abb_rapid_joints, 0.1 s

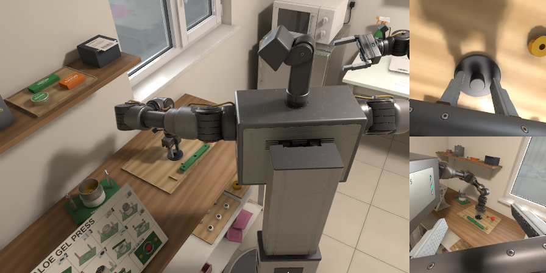R joints 49 66 -7 126 -47 49 -107, 374 -235 556, -4 99 -15, 92 10 38, 110. L joints 63 64 -89 95 -67 -14 0, 428 472 34, 0 0 -100, 87 -49 0, 45. Torso joints 846. Base. Camera -723 218 1156, 74 6 -66, 2 -100 -7
T_ROB_R: MoveAbsJ [48.7,66.1,-6.7,125.9,-47.1,49.3,-106.7], vmax, fine, tool0;
T_ROB_R: g_MoveTo 110.0;
T_ROB_L: MoveAbsJ [63.0,63.5,-89.3,95.4,-67.3,-13.6,-0.2], vmax, fine, tool0;
T_ROB_L: g_MoveTo 45.0;
Set_torso [846.0];
Set_base [0.0,0.0,0.0];

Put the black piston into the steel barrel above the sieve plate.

T_ROB_L: MoveAbsJ [62.9,63.4,-89.4,95.6,-67.3,-14.3,-0.4], vmax, fine, tool0;
